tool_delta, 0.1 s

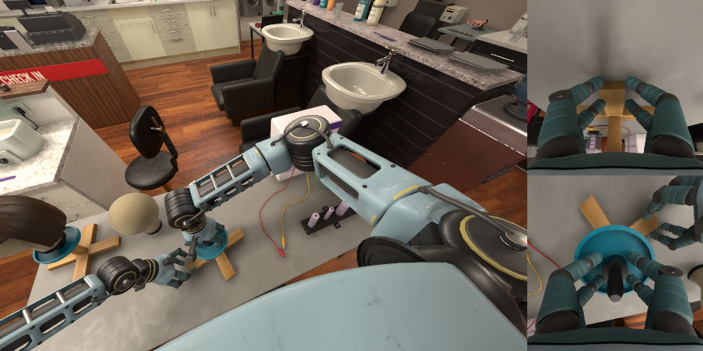R -176 570 173, 0 100 0, -100 0 -4, 32, tips 19 -24 131, 19 24 131, -19 24 131, -19 -24 131. L -269 684 114, 37 90 23, -54 1 84, 28, tips 18 22 131, 19 -22 131, -19 -22 131, -19 23 131. Base. Camera 710, 0 80 60, 100 0 0

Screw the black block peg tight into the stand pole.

R499500501500500490499t500499500i500500500m500501500r500500500 L505500506499502500501t500500500i500500500m500493503r500500500 B500500500
